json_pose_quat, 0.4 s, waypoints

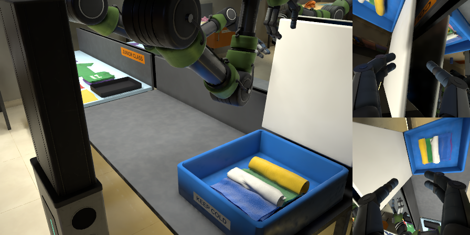R 621 -110 1453, 31 -1 -95, -94 12 -31, 55, tips 0 -36 146, 12 35 147, -12 36 147. L 867 166 1288, 25 -72 -64, 90 43 -13, 65, tips 0 42 145, 12 -40 147, -12 -40 147. Base. Camera -266 -772 1644, 51 75 -42, 82 -58 -4
{"right": {"position": [0.621, -0.110, 1.453], "rotation": [0.115, -0.654, 0.740, -0.109], "gripper": 0.055, "thumb": [0.000, -0.036, 0.146], "index": [0.012, 0.035, 0.147], "middle": [-0.012, 0.036, 0.147]}, "left": {"position": [0.867, 0.166, 1.288], "rotation": [0.321, 0.461, 0.781, -0.274], "gripper": 0.065, "thumb": [0.000, 0.042, 0.145], "index": [0.012, -0.040, 0.147], "middle": [-0.012, -0.040, 0.147]}, "base": [0.000, 0.000, 0.000]}

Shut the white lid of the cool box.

{"right": {"position": [0.632, -0.100, 1.463], "rotation": [0.108, -0.660, 0.736, -0.100], "thumb": [0.000, -0.037, 0.146], "index": [0.012, 0.036, 0.147], "middle": [-0.012, 0.035, 0.147]}, "left": {"position": [0.887, 0.156, 1.297], "rotation": [0.327, 0.455, 0.782, -0.273], "thumb": [0.000, 0.041, 0.146]}}
